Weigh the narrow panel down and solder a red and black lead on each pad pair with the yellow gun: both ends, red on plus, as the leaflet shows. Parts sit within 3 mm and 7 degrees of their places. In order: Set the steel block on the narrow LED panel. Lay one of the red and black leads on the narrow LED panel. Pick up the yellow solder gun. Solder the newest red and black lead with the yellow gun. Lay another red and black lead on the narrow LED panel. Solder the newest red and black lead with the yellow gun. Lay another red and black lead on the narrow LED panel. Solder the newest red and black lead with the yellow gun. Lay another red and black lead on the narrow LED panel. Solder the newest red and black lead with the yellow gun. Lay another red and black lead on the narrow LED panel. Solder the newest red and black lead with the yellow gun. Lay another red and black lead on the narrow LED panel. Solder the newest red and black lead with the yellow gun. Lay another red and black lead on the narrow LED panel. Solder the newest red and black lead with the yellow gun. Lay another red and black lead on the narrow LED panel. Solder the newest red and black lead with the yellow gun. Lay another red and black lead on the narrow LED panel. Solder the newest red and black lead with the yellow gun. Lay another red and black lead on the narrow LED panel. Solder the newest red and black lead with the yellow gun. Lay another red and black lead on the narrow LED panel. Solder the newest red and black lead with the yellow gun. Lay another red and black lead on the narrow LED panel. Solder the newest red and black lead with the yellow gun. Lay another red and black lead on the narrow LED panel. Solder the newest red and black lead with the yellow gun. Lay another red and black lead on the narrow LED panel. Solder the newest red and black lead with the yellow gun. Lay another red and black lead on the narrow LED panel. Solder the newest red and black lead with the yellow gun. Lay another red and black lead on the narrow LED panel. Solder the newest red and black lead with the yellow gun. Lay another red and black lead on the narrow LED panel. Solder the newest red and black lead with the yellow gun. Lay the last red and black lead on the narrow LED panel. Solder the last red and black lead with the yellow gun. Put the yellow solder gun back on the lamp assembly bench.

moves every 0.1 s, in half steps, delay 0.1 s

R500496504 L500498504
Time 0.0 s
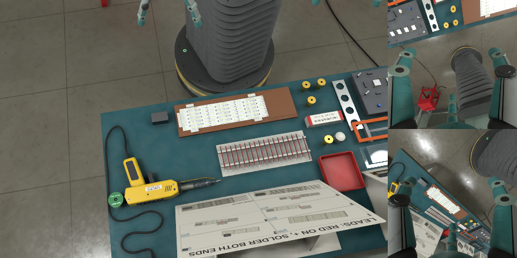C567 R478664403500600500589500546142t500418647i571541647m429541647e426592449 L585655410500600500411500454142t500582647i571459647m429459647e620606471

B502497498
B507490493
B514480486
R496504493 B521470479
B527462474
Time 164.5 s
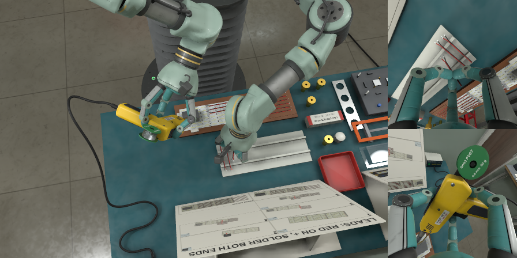C567 R474675327460557428413500549064t500458646i533519646m466520646e441598370 L521727335500600500404500529000t500508632i507496632m493496632e571648382

L475494583500608500500e519488505
L475498583500606500500
L474502581500598500500
L476508577502588499500
L481516565503566501500
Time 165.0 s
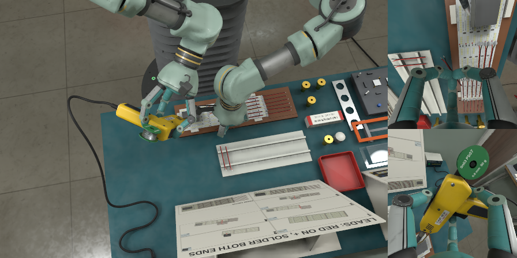C567 R474675327460557428413500549064t500458646i533519646m466520646e441598371 L516727353500600499455501590000t500508632i507496632m493496632e575644383

L486524549503544501500
L492524527501522502500
L496520514500510500500
L500516504
L499514503
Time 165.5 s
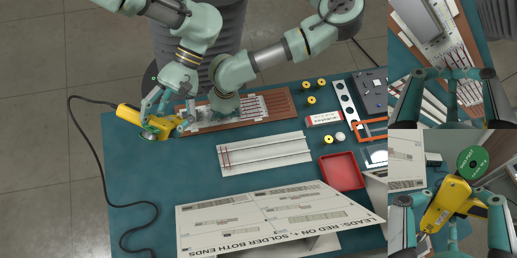C567 R474675327460557428413500549064t500458646i533519646m466520646e441598370 L513732361500600500482500598000t500508632i507496632m493496632e574646383

L500510500
L498506501
L499502503t500499499i498501498m502501498
Lt500503500i503499500m498499500
Lt500506500i506497500m495497500
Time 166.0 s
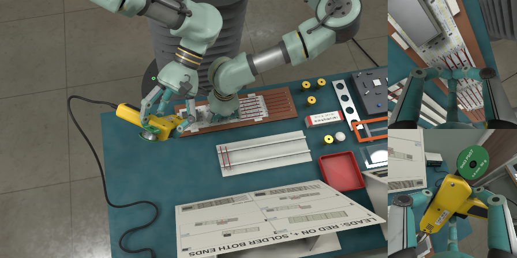C567 R474675327460557428413500549064t500458646i533519646m466520646e441598370 L513735361500600500481500598000t500508632i507496632m493496632e574648383

Lt500506501m495497501
Lt500506502
R500496504 Lt500505502m497499501
R507502508 L500494504m498499501
R514508513 L500490504t500505503m498499501
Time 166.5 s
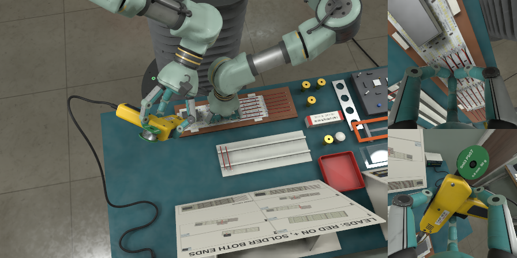C567 R474675327460557428413500549064t500458646i533519646m466520646e442598370 L513735361500600500481500598011t500513631i512493632m488493632e574648383

R525518520 L503486505499500510500
R533526527 L505486502495500521500t500503502
R540534531 L510484501493500536500t500499500
R539538529 L513484502491500542500t500497499
R528534521 L513484502491500542500
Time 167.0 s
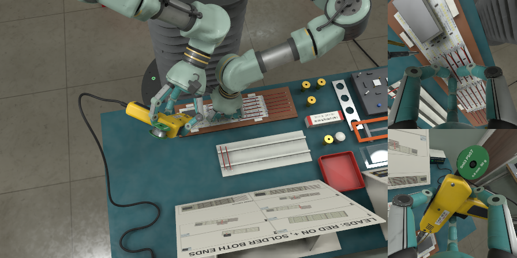C567 R480681332460557428413500549064t500458646i533519646m466520646e451603369 L514732361485599497481500598015t500517634i512493632m487493633e586651388

R517526514 L508486502492500534500m501500500
R507514508 L503490501495500521500
L499494503499500510500
L497496502
hold
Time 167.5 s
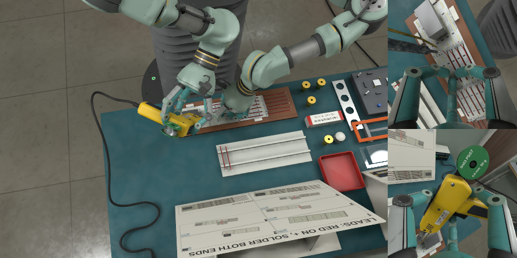C567 R484686334460557428413500549064t500458646i533519646m466520646e455606368 L515730361466594493481500598013t500515633i512493632m488493633e595655394

hold
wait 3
L497500502
hold
hold
hold
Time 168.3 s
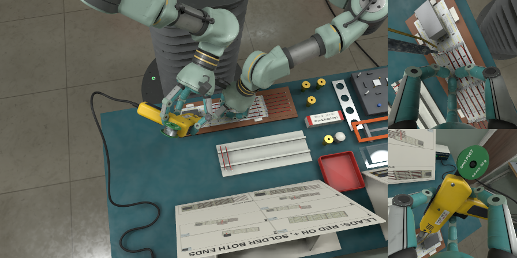C567 R484686334460557428413500549064t500458646i533519646m466520646e455606368 L515730361466594494481500598013t500515633i512493632m488493633e595655394

R497498504
R496500505
R496504505
R497504504 L499496503
R497504502 L502494503500498500500
R497502499 L506490503502494499500
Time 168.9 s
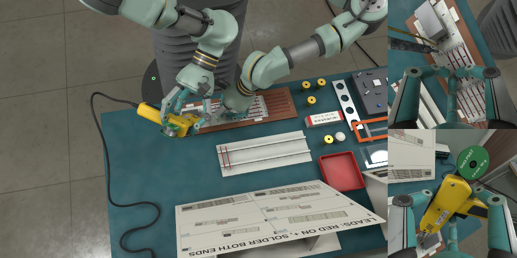C567 R483687334460557428413500549064t500458646i533519646m466520646e455607368 L515730361466594494481500598013t500515633i512493632m488493633e595655394

R498494501 L514484501503482498500
R500484504 L520478496506466494500
R500484512 L521476477510446492500
R497492515 L518478458515432490500
R496502514 L511484441517420489500
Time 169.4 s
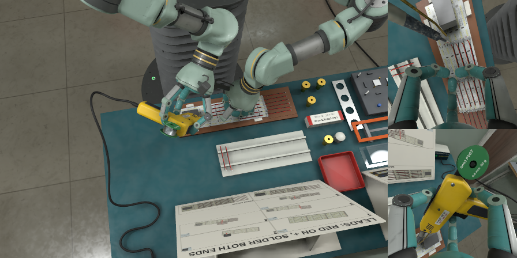C567 R483686335460557428413500549064t500458646i533519646m466520646e455606368 L519726357473596490452496588013t500515633i512493632m488493633e596652394

R497504506 L505488435518412488500
R496506500 L501492431518408488500
L500494429517408486500
R498494501 L498496430517410486500
R500482504 L498498430517412486500
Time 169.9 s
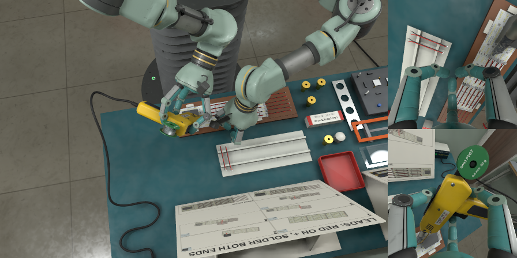C567 R483688335460557428413500549064t500458646i533519646m466520646e455607368 L521725341490599492406493535013t500515633i512493632m488493633e582651386

R497468504 L497500433517418489500
R494456501 L496502438513430491500
R485442490 L493506449510448492500
R474432478 L493510463506466494500
R458442461 L493512479503482496500
